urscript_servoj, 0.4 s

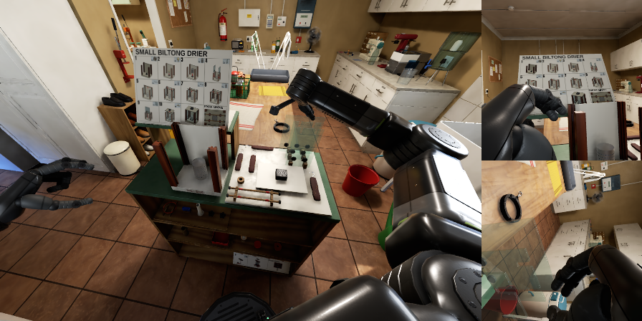R joints 86 59 -71 95 31 -98 29, 531 -486 283, -10 -63 -77, 95 -30 13, 18, tips 15 31 124, 24 63 125, 6 64 125, -10 40 65, -21 39 59. L joints 8 47 12 112 112 -49 -14, 441 249 264, 25 -83 -50, -73 18 -66, 69, tips 15 -5 125, 23 -89 126, 7 -89 126, -10 -40 66, -21 -39 60. Torso joints 378. Base. Head -20 42. Camera 71 -28 576, 70 -25 -67, -34 -94 0
servoj([1.4986, 1.0307, -1.2451, 1.6531, 0.5388, -1.7037, 0.5065]) # right
rq_move(208) # right
set_thumb([0.015, 0.031, 0.124]) # right
set_index([0.024, 0.063, 0.125]) # right
set_middle([0.006, 0.064, 0.125]) # right
set_ring([-0.010, 0.040, 0.065]) # right
set_little([-0.021, 0.039, 0.059]) # right
servoj([0.1351, 0.8180, 0.2026, 1.9481, 1.9537, -0.8636, -0.2511]) # left
rq_move(72) # left
set_thumb([0.015, -0.005, 0.125]) # left
set_index([0.023, -0.089, 0.126]) # left
set_middle([0.007, -0.089, 0.126]) # left
set_ring([-0.010, -0.040, 0.066]) # left
set_little([-0.021, -0.039, 0.060]) # left
set_torso([0.378])
set_base([0.000, 0.000, 0.0000])
set_head([-0.3422, 0.7367])

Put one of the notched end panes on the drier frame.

servoj([1.4769, 1.0004, -1.2616, 1.5956, 0.5229, -1.7907, 0.5458]) # right
rq_move(195) # right
set_thumb([0.015, 0.028, 0.125]) # right
set_index([0.023, 0.066, 0.125]) # right
set_middle([0.006, 0.065, 0.125]) # right
set_ring([-0.010, 0.040, 0.066]) # right
set_little([-0.021, 0.039, 0.060]) # right
set_little([-0.022, -0.039, 0.059]) # left
set_base([0.000, 0.000, 0.0001])
set_head([-0.3401, 0.7355])
